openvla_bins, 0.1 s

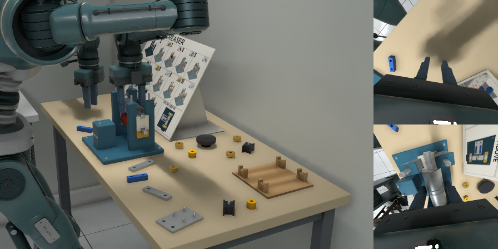R -155 -49 1426, 0 94 34, 88 -16 44, 48. L -318 -71 1672, -2 94 35, 38 -32 87, 30. Base. Camera 576, 1 -94 -35

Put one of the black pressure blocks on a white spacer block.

131 117 123 128 135 132 110 128 128 128 128 128 128 69 128 128 128
